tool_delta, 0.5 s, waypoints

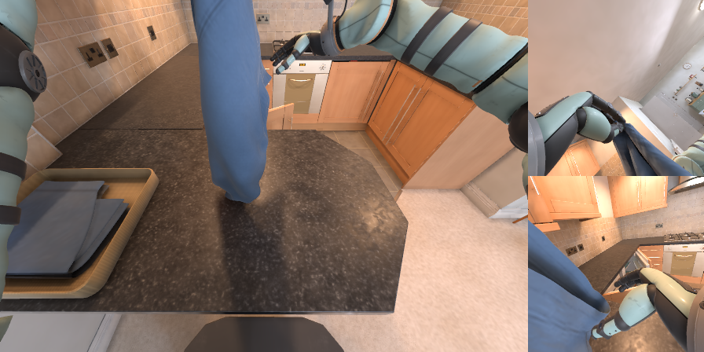R 33 124 490, -81 58 -8, -10 0 99, 71, tips 13 -3 105, 18 81 106, 3 81 105. L -69 -167 380, 88 47 3, -47 88 -2, 0, tips 11 -39 101, 19 -46 105, 3 -46 104. Base. Head 0 39. Camera 1363, 0 73 69, 100 0 0

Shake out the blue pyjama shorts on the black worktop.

R503496536500500500501t500500500i500500500m500500500 L500500500t506473482i497523487m500509495
